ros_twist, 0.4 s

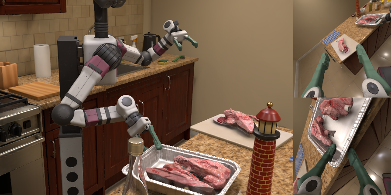R 211 -477 44, 42 -65 -63, -61 30 -73, 34. L 500 102 343, 24 -90 -37, -97 -20 -14, 77. Camera -26 -1603 590, 17 94 -29, 98 -17 2

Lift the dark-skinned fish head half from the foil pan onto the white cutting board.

right_twist: {linear: {x: -0.021, y: 0.040, z: 0.083}, angular: {x: -0.29, y: -0.38, z: 0.11}}
right_gripper: {position: 0.034}
left_twist: {linear: {x: 0.000, y: 0.000, z: 0.000}, angular: {x: 0.00, y: 0.00, z: 0.00}}
left_gripper: {position: 0.077}
